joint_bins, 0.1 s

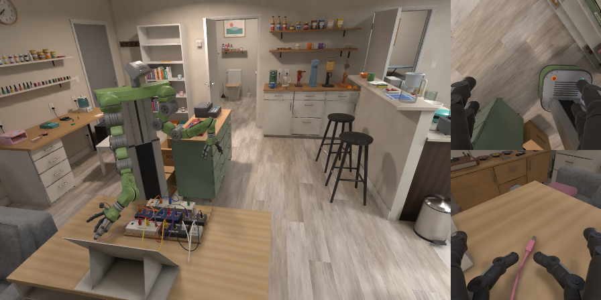R joints 10 27 6 58 -30 -94 -160, 591 -506 860, 5 -86 -50, -100 -6 0, 126, tips 18 -84 143, 18 82 143, -18 18 146, -18 -18 147. L joints 34 -38 91 65 74 -164 131, 363 385 940, 0 0 -100, 0 -100 0, 126, tips 18 74 147, 18 -74 147, -18 -74 147, -18 74 147. Torso joints 700. Base. Camera 1822 -496 1775, -75 51 -43, 58 81 -4

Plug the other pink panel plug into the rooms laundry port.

129 128 128 129 128 128 127 254 128 128 128 128 128 128 128 128 128 128 128 128 128 127 132 126 129 127 129 255 128 128 128 128 128 128 128 128 128 128 128 128 125 128 128 128
